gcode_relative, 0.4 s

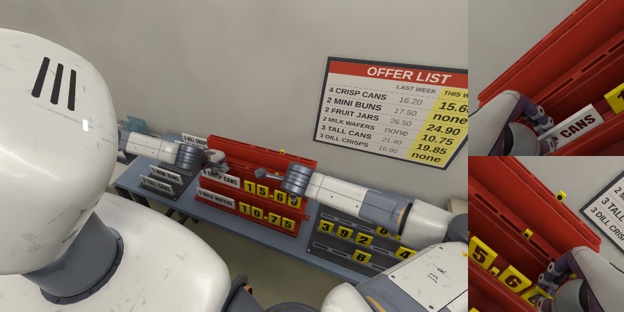R 531 -124 932, 1 -1 -100, 100 7 1, 2, tips 15 35 124, 24 54 126, 6 52 125, -10 42 59, -22 40 54. L 529 151 930, 9 2 -100, -100 -2 -9, 1, tips 15 -39 124, 24 -54 126, 7 -55 125, -11 -43 56, -22 -42 51. Base. Camera 25 -206 1571, 64 37 -67, 44 -90 -8

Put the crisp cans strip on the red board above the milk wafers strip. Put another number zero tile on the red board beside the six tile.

T1 G91 G1 X0.0 Y0.0 Z0.0 A0.0 B0.0 C0.0 S0.0
T2 G91 G1 X-0.1 Y1.1 Z-1.4 A-0.6 B0.3 C-0.1 S0.0
T2 M100 (middle) -0.6 1.9 -0.5
